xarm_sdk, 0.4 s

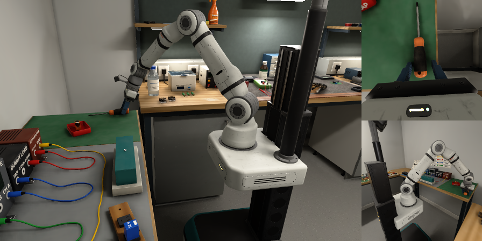R 558 -351 22, 40 3 -91, 9 -100 1, 51. Base. Camera 478 882 481, -17 -90 -39, -98 17 2
arm.set_servo_cartesian([557.9, -350.6, 21.6, 179.5, -23.9, 5.6])
arm.set_gripper_position(397)
base.move(0.0, 0.0, 0.0)

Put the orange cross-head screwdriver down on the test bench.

arm.set_servo_cartesian([552.9, -350.6, 31.4, 179.7, -22.8, 5.5])
arm.set_gripper_position(431)
